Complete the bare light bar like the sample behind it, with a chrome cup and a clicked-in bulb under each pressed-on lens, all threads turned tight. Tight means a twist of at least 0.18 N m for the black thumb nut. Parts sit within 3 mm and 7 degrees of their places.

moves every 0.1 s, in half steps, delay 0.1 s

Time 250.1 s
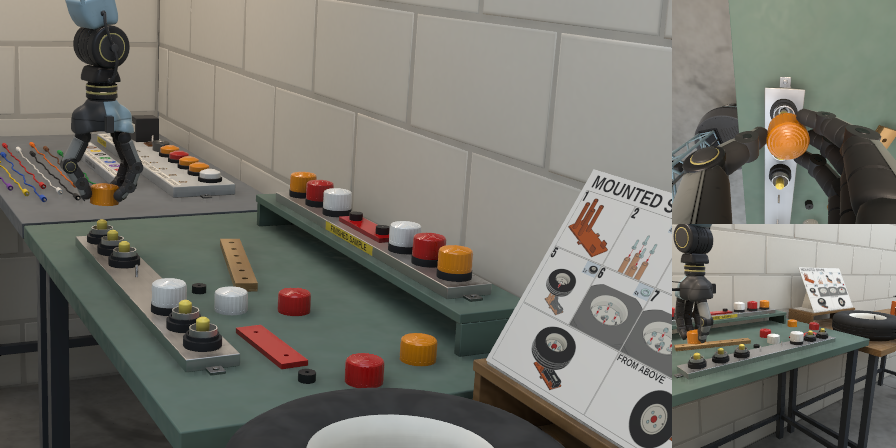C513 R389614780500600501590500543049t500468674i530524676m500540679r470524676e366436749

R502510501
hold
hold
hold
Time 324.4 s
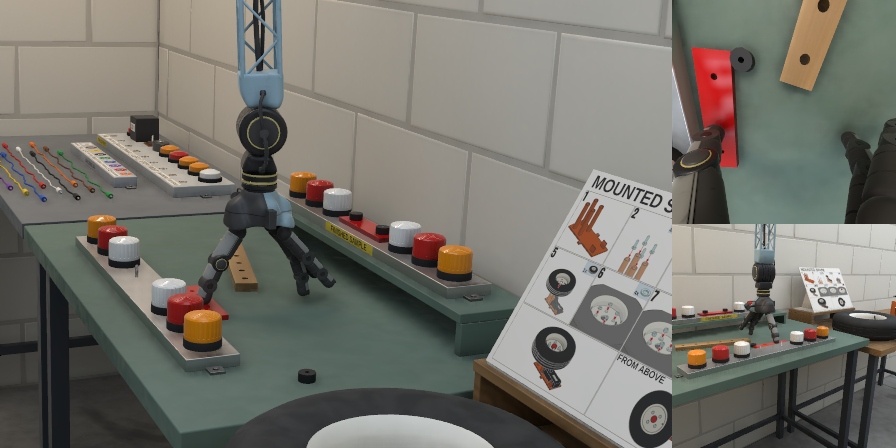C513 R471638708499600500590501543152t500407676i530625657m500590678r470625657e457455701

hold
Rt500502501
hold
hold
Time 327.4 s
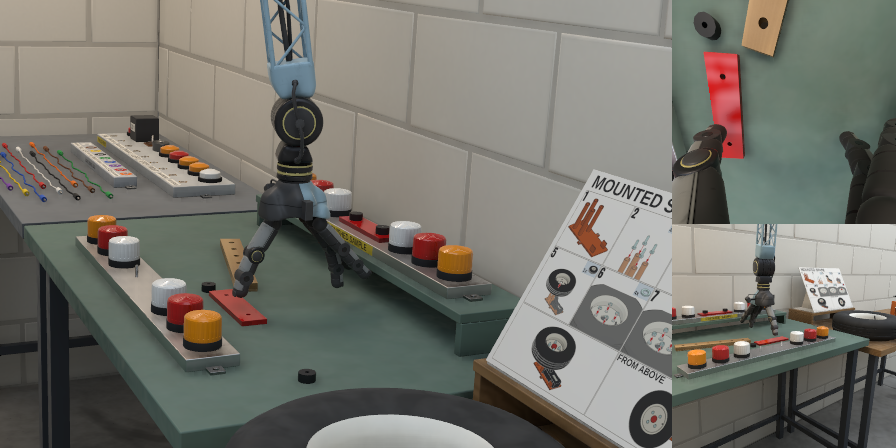C513 R486633706500600500590500543152t500411677i530625657m500587679r470625657e460451697

R500500500500504500500t500509499m500490499
Rt500508499m500489499
R500500500500502500500t500507500m500489500
R500498500500502500500t500506500m500489500
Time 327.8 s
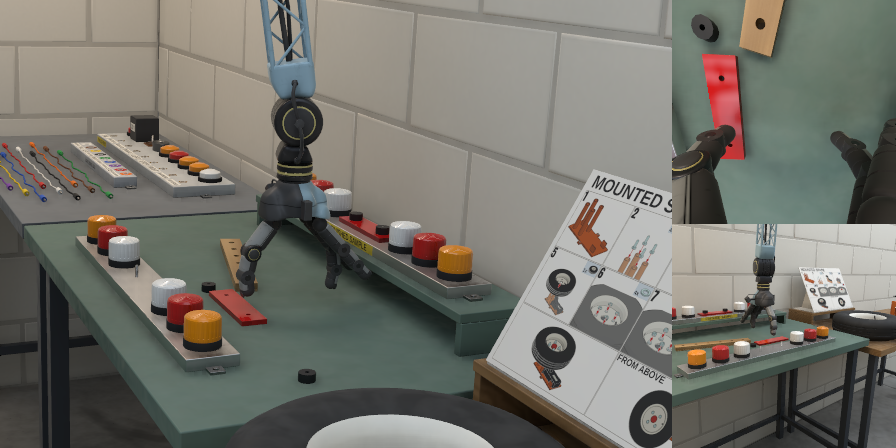C513 R486633706500600500591500541128t500422676i530625657m500573678r470625657e460451697

R500490500t500507500m500489500
R496482499t500507500m500489500
R483472495t500508499m500488500
R464470489500498500500t500508500m500488501
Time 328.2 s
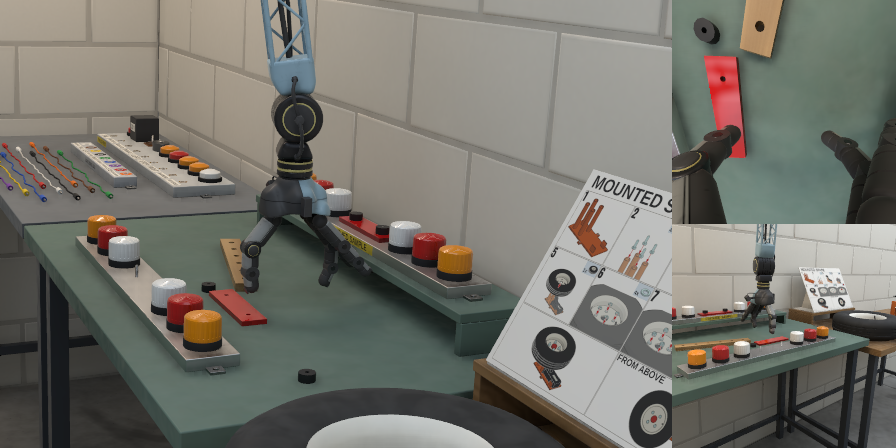C513 R486630706500600500592500540105t500431676i530625657m500559678r470625657e459447696

R446476485t500509500m500488498
R429488480499498502500t500509500m500488493
R428498482499498502500t500509500m500488488
R438506485t500509500m500491488
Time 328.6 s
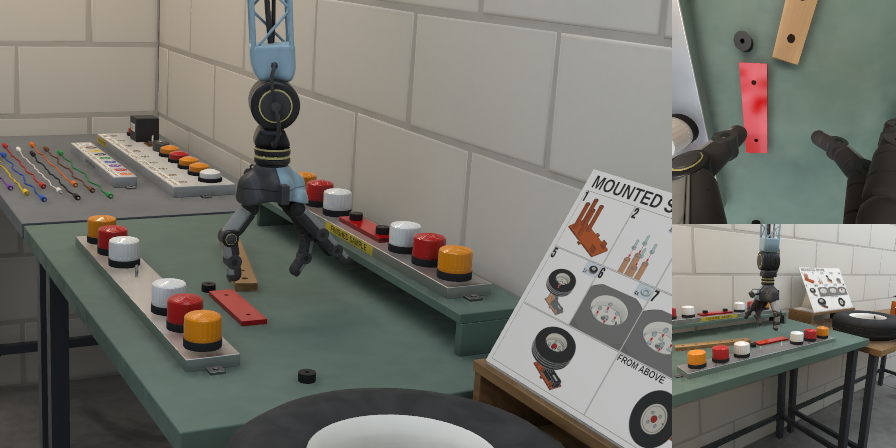C513 R475626702500600500591500541083t500439676i530625657m500545676r470625657e459442695

R457516489t500509500m500496493
R475522492t500509497m500497493
R489520496t500511492
R496514499t500512487m500499497
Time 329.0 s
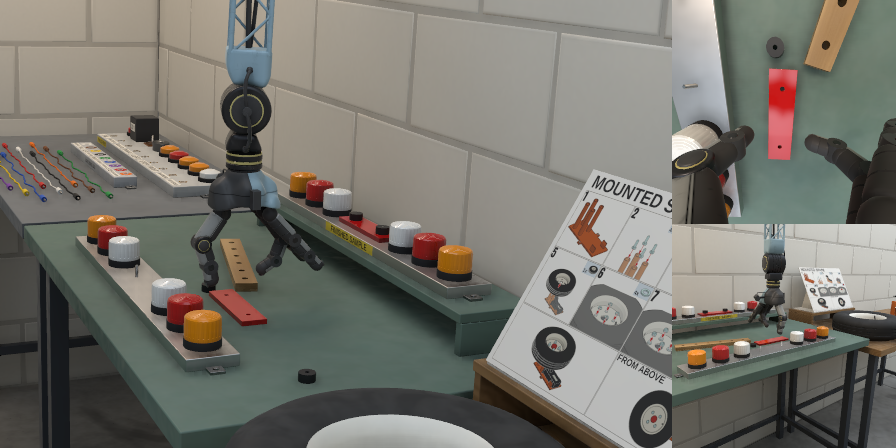C513 R465629700500600500591500542062t500450675i530625657m500535663r470625657e461445694

R500508500t500511486
Rt500506497i500499501m500497499r500499501
R500500500t500498501i500499500m500501500r500499500
Rt500499498m500501500
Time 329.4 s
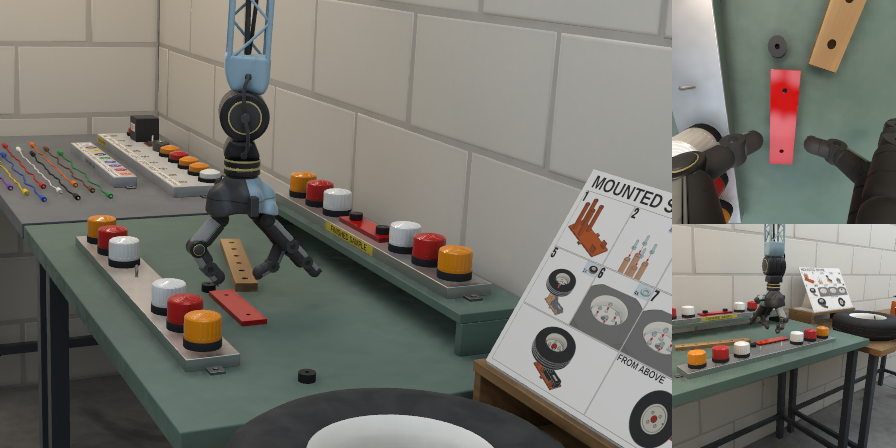C513 R465631700500600500591500542049t500463662i530625657m500534661r470625657e461446694

Rt500501497m500499500
Rt500503500i500501499m500494499r500501499
Rt500500498i500505495m500501500r500505495
Rt500500497i500503497r500503497
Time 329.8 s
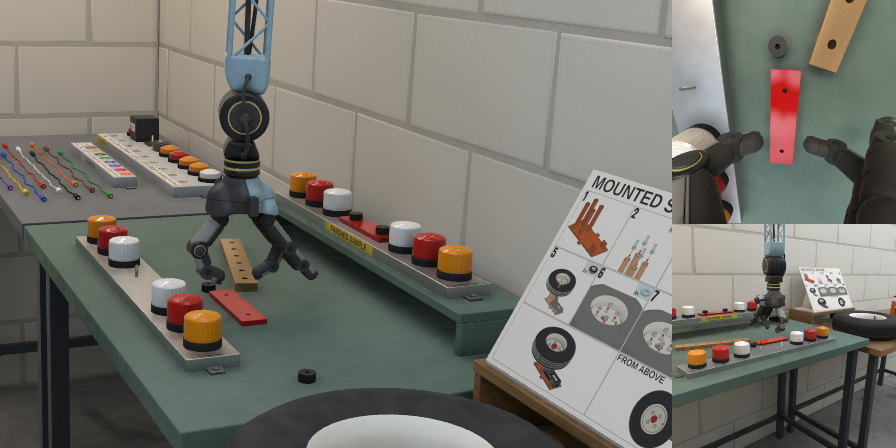C513 R464631700500600500591500542046t500463662i530619662m500532660r470619662e461446694

Rm500504501
R500506500i500503497r500503497
R500514500i500507494r500503497
R500526500500498500500
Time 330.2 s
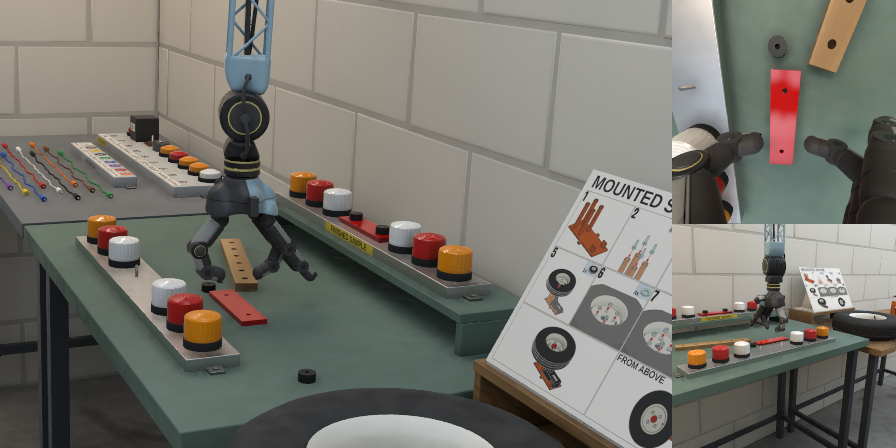C513 R464631700500600500591500542049t500463658i530617663m500535661r470617663e461447694

R500534500
R498536499
R500532500r500506495
R498526499
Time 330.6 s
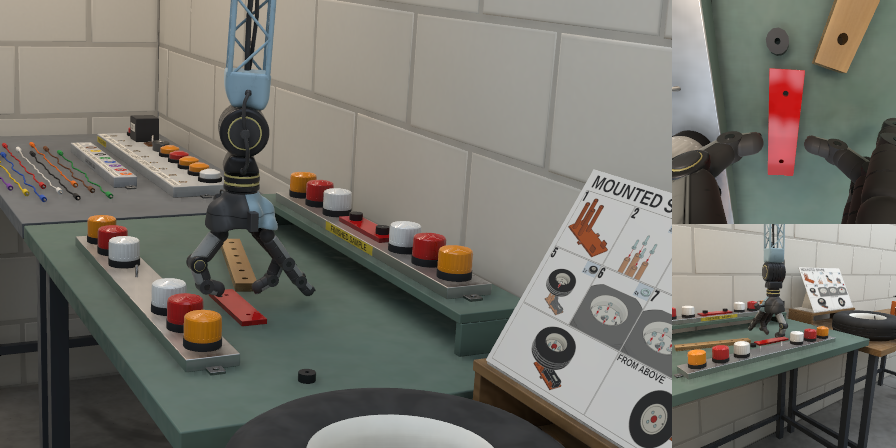C513 R464639700500600500591500542049t500463658i530624658m500535661r470615665e462455694

R500522500
R500514500r500505496
R501510498r500505496
Rr500505496
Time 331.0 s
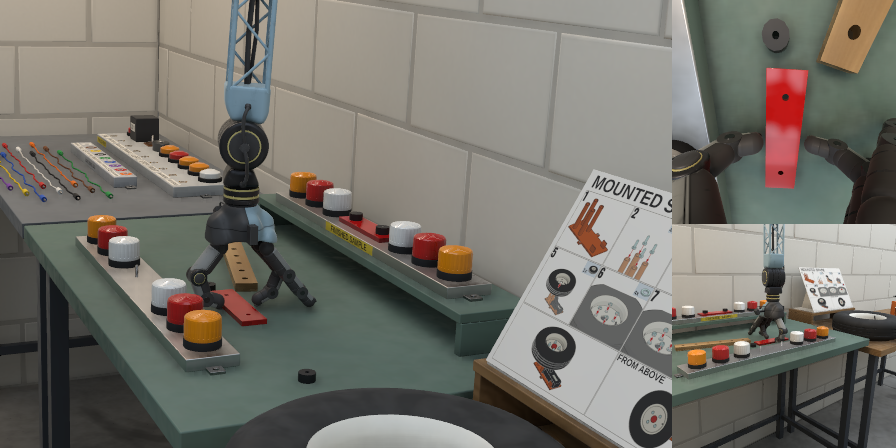C513 R464643700500600500591500542049t500463658i530624658m500535661r470618663e462458695

Rr500505496
hold
hold
Rt500503499m500496499
R500500500500502500500t500505499m500495499
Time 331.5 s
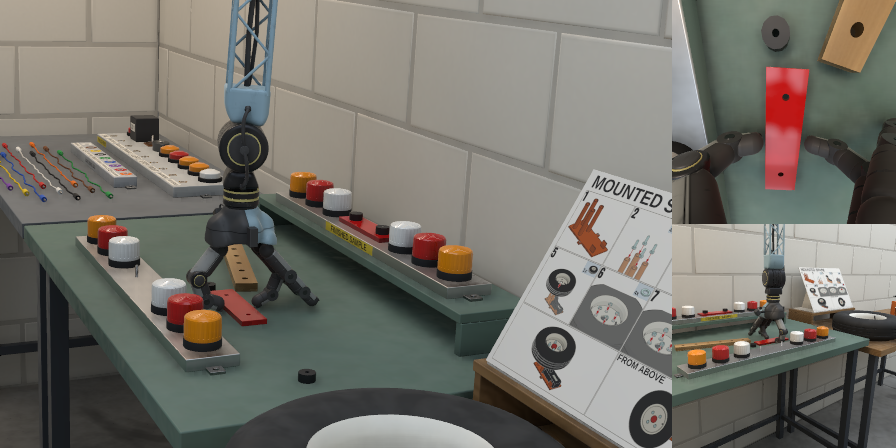C513 R464643700500600500591500542049t500463658i530624658m500535661r470623658e462459694

R500500500500504500500
Rt500503500m500495500
R500500500500502500500t500504500m500495500
R500500500500504500500t500506500m500495500
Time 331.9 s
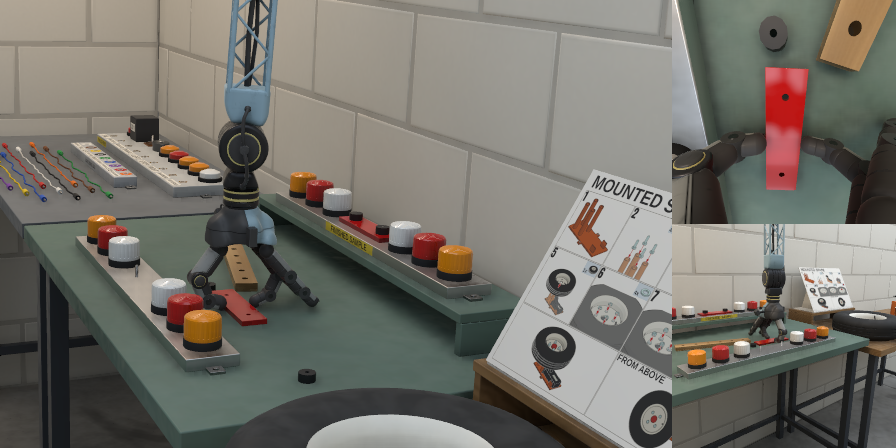C513 R464643700500600500591500541040t500467658i530624658m500530660r470623659e462459694

Rt500502500m500498499r500501499
R500500500501502498500t500503499i500497502m500495498r500498501
R500500500500502500500i500493506m500495497r500494505
R498500499500502500500t500503499i500491507m500494498r500493506
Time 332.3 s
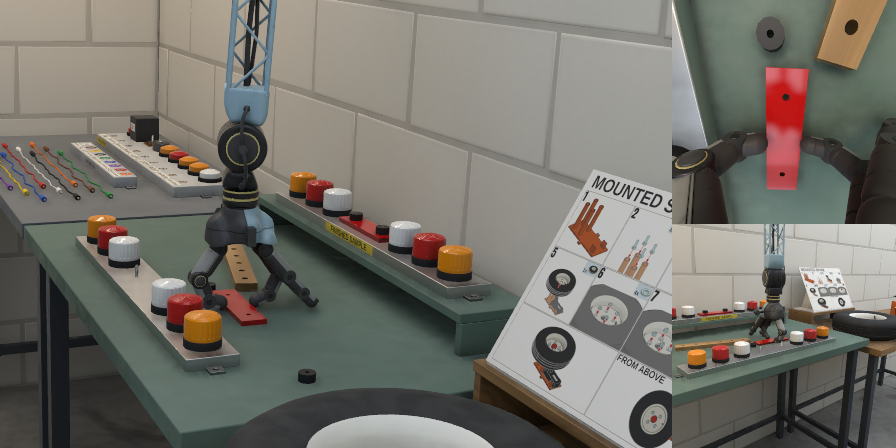C513 R464643700500600500592500539038t500468658i530621660m500530660r470620661e462459694

R500500500500504500500i500494505r500495504
hold
R499492497t500504499i500498502r500496502
R496482499
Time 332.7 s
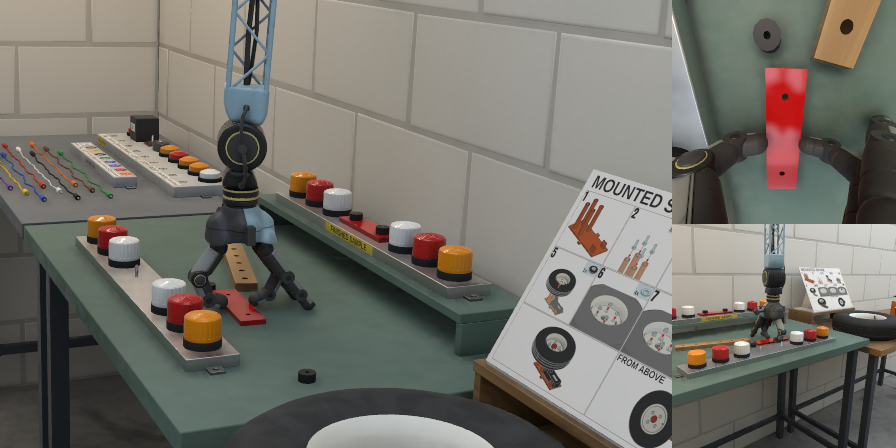C513 R465643700501600500593499537036t500469658i530614666m500528660r470614666e462458694

R496464501
R491448503500498500500i500499501r500493504
R476436511500496500500t500504498i500498501m500495498r500492505
R455434522499494502500
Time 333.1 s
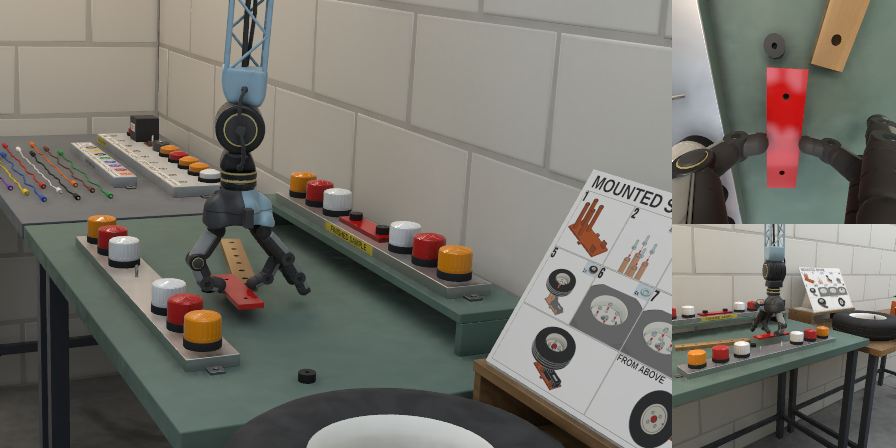C513 R463634700501600501593499538036t500469658i530612668m500528660r470608669e462451694

R431448533499494502500i500499500r500494503
R414470540500494500500e464472543
R412488540500494500500e465492544
R422498536e465502546
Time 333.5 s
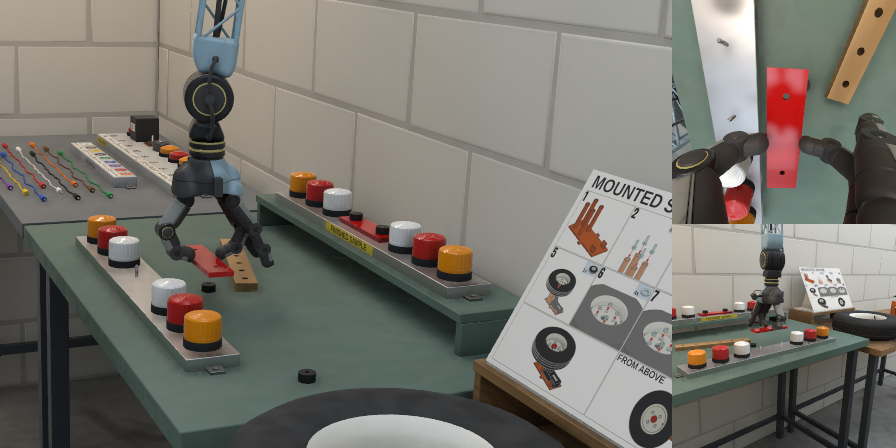C513 R447624707500600501591499542036t500469658i530604672m500528660r470601673e455440700

R431504533499496502500e468508540
R442508526e475512532
R461516517e485520522
R478522510e494526513
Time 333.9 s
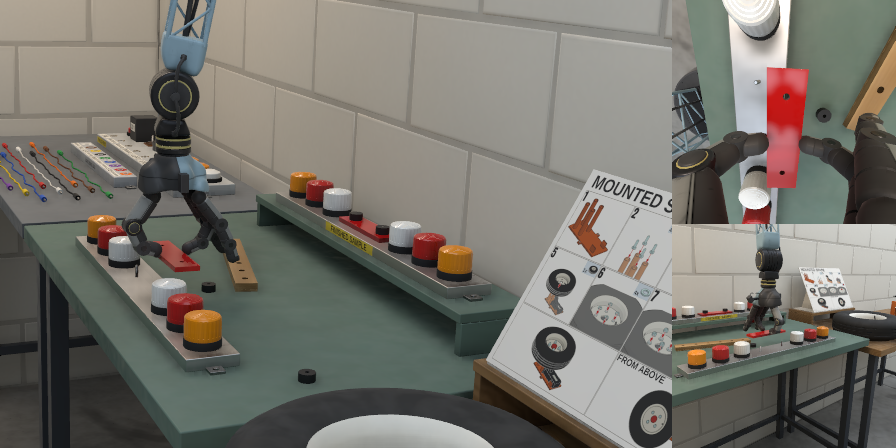C513 R433626714500600500590500544036t500469658i530604673m500528660r470600673e448441709

R491522503e501526504
R497516501e504518499
Re503512499
R501502498
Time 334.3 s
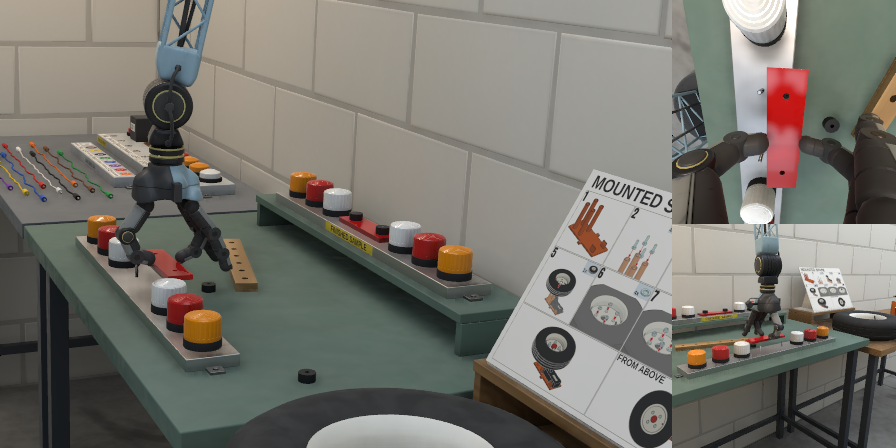C513 R431630714499600500590500544036t500469658i530604673m500528660r470600673e448447711

hold
hold
hold
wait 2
R492500498501500498500
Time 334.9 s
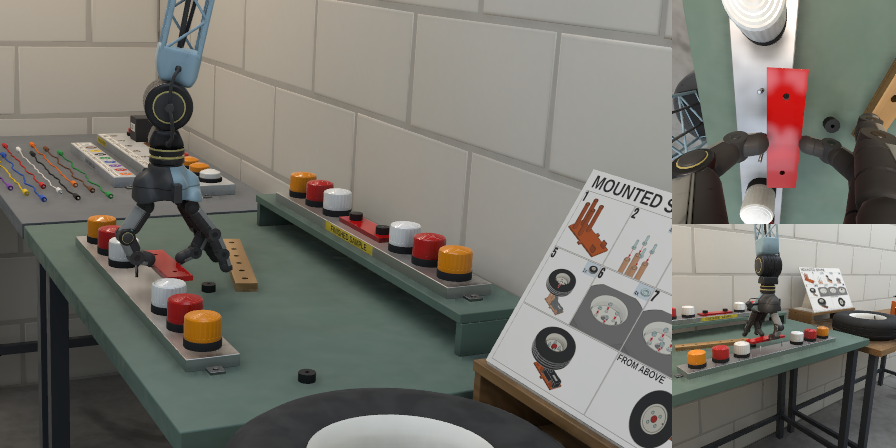C513 R431630714499600500590500544036t500469658i530604673m500528660r470600673e448447711

R485498493
R474498488501502498500
R471498487503502497500
R473500487
